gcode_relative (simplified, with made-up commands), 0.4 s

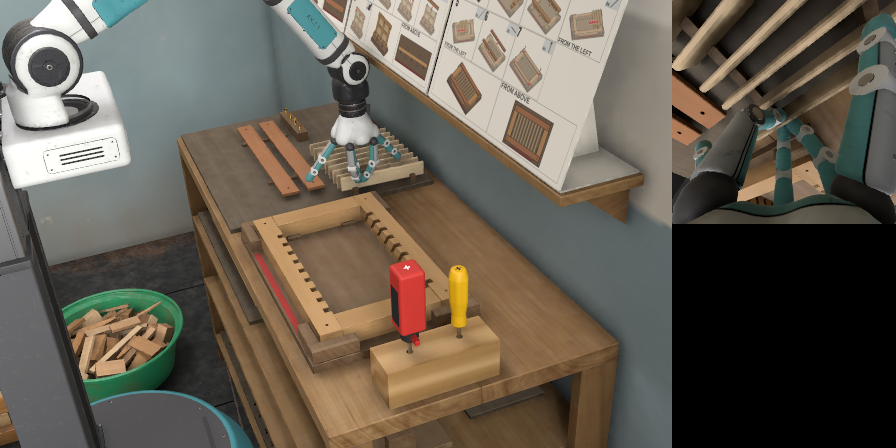R 651 77 53, 2 -3 -100, 1 -100 3, 2, tips 0 -9 146, 107 -35 135, 6 7 146, -6 7 146, -105 -34 136. Base. Camera 105 -1463 882, 26 83 -50, 94 -34 -8

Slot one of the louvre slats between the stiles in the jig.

G91 G1 X-13.5 Y-25.1 Z48.7 A1.9 B-0.1 C0.0 S18.1
M100 (index) -5.1 1.7 3.8
M100 (ring) -0.3 1.1 0.4
M100 (little) 4.5 1.8 3.0
